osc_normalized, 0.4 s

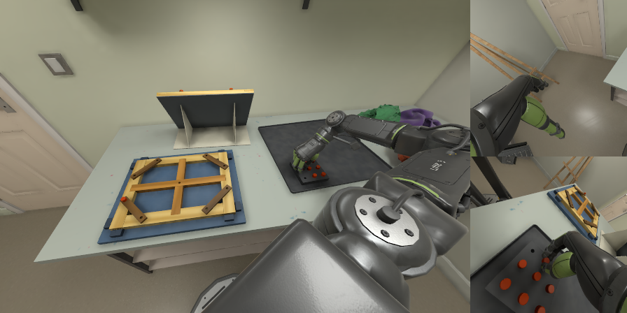R 248 -546 40, 0 0 -100, 26 96 0, 8, tips 15 35 125, 23 58 125, 6 59 126, -10 40 64, -21 39 58. L 297 448 422, 0 0 -100, -82 -57 0, 96, tips 15 12 123, 21 -106 124, 4 -106 125, -13 -107 122, -28 -104 102. Base. Head -38 45. Camera 83 -51 550, 55 -44 -71, -62 -78 0

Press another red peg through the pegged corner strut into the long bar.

[0.016, 0.052, 0.156, 0.000, 0.000, 0.000, 1.00, 0.000, 0.000, 0.000, 0.002, -0.006, -0.003, 0.000, 0.000, 0.000, 0.000, 0.000, -0.015, 0.004, 0.000, -0.015, 0.000, 0.000, 0.000, 0.000, 0.000, 0.000, -1.00, 0.000, 0.000, 0.000, 0.000, 0.000, 0.000, 0.000, 0.000, 0.000, 0.000, 0.000, 0.000, 0.000, 0.000, 0.000, 0.000, 0.000, 0.000, 0.000, 0.000]
